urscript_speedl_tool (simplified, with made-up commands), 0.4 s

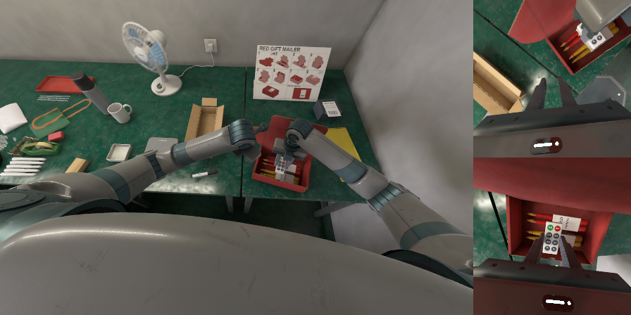R 212 731 353, 0 100 0, 96 0 -29, 39. L 36 657 359, 8 97 25, 68 13 -72, 30. Base. Camera 830, 0 88 47, 100 0 0

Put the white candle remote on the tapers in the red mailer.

right: speedl(in_tool([0.008, 0.000, 0.093, 0.00, 0.00, 0.00]), a=5)
right: rq_move(197)
left: speedl(in_tool([0.000, 0.000, 0.000, 0.00, 0.00, 0.00]), a=5)
left: rq_move(195)
set_base([0.000, 0.000, 0.000])
